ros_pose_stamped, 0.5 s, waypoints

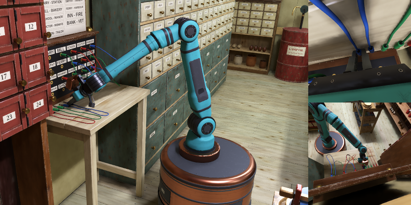R 688 444 16, 76 -4 -65, 5 100 0, 13. Camera -354 1794 678, 35 -86 -36, -92 -39 4
pose: {position: {x: 0.6878, y: 0.4445, z: 0.0156}, orientation: {x: 0.021, y: 0.907, z: -0.012, w: 0.420}}
gripper: {position: 0.0126}

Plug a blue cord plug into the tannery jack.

pose: {position: {x: 0.6649, y: 0.4382, z: 0.0354}, orientation: {x: 0.013, y: 0.906, z: -0.022, w: 0.423}}
gripper: {position: 0.0001}
